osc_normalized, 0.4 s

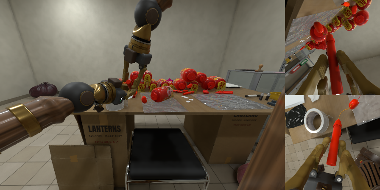R 449 -307 169, 42 -3 -91, -89 -19 -41, 36. L 466 -317 132, 28 -95 -14, 91 21 36, 18. Head -46 18. Camera 152 -67 240, 66 -68 -32, -72 -70 1

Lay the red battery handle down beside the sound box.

[-0.004, 0.000, -0.001, 0.000, 0.000, 0.000, 0.84, 0.000, 0.000, 0.000, 0.000, 0.000, 0.000, 0.84, 0.000, 0.000]
